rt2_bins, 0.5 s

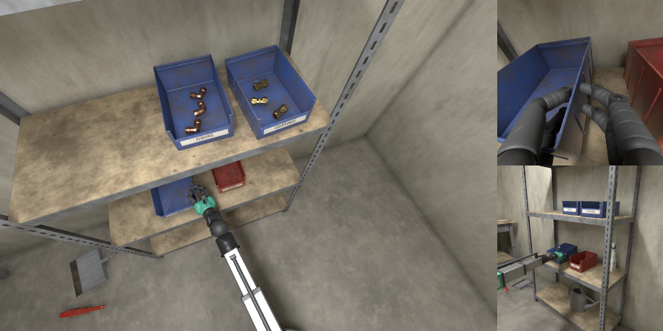R 608 815 98, 48 83 -28, 84 -53 -14, 0, tips 18 -7 146, 18 5 146, -18 6 146, -18 -6 146. Camera 380 419 1097, 41 20 -89, 42 -91 -1

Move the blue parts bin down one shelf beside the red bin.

0 144 134 111 114 142 128 255 128 128 128 128 128 128 128 128 128 128 128 128
